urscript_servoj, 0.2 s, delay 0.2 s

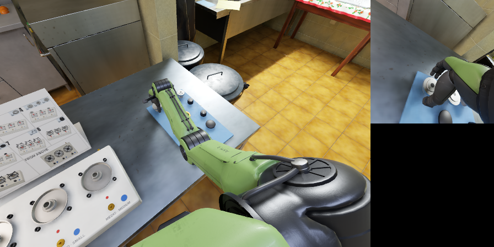R joints 39 -1 60 -62 -1, 693 -143 42, -1 0 -100, 100 3 -1, 64, tips 15 7 124, 24 86 125, 6 87 125, -10 40 66. Torso joints 807. Base. Head -26 54. Camera 116 -32 672, 52 -25 -81, -44 -90 0
servoj([0.6784, -0.0173, 1.0436, -1.0841, -0.0187])
rq_move(84)
set_thumb([0.015, 0.007, 0.124])
set_index([0.024, 0.086, 0.125])
set_middle([0.006, 0.087, 0.125])
set_ring([-0.010, 0.040, 0.066])
set_torso([0.807])
set_base([0.000, 0.000, 0.0000])
set_head([-0.4513, 0.9507])

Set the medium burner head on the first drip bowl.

servoj([0.6779, -0.0170, 1.0454, -1.0851, -0.0186])
rq_move(151)
set_thumb([0.015, 0.021, 0.125])
set_index([0.024, 0.073, 0.126])
set_middle([0.006, 0.074, 0.126])
set_base([0.000, 0.000, 0.0005])
set_head([-0.4502, 0.9507])
